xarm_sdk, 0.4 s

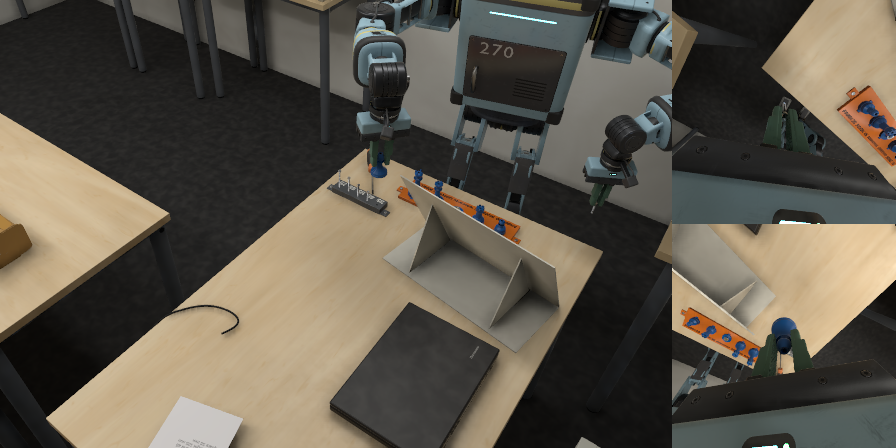R 638 -210 1070, 0 -2 -100, 58 -82 1, 20. L 367 303 896, -1 -1 -100, 26 -97 1, 8. Base. Camera 1688 98 1898, -67 -27 -69, -37 93 0
right.set_servo_cartesian([637.7, -210.4, 1070.2, 179.2, 0.5, 35.2])
right.set_gripper_position(154)
left.set_servo_cartesian([367.3, 302.6, 895.8, 179.5, 0.6, 15.0])
left.set_gripper_position(62)
base.move(0.0, 0.0, 0.0)

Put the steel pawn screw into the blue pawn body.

right.set_servo_cartesian([569.9, -225.7, 1020.2, 179.8, 0.0, 47.9])
right.set_gripper_position(1)
left.set_servo_cartesian([367.1, 302.5, 896.0, 179.5, 0.6, 15.1])
left.set_gripper_position(0)
